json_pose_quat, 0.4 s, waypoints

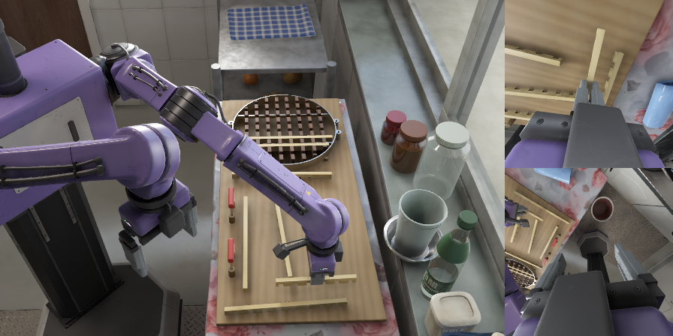R 540 -18 391, 0 0 -100, 0 -100 0, 94. L 647 279 63, 0 0 -100, 72 -69 0, 9. Base. Camera 971 -264 1074, -48 50 -73, 73 68 -1
{"right": {"position": [0.540, -0.018, 0.391], "rotation": [0.000, -1.000, 0.001, 0.000], "gripper": 0.094}, "left": {"position": [0.647, 0.279, 0.063], "rotation": [0.001, 0.920, 0.393, 0.002], "gripper": 0.009}, "base": [0.000, 0.000, 0.000]}

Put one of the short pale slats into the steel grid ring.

{"right": {"position": [0.539, -0.018, 0.391], "rotation": [0.001, -1.000, 0.001, 0.000]}, "left": {"position": [0.522, 0.384, 0.083], "rotation": [-0.002, 0.921, 0.389, 0.001], "gripper": 0.000}}
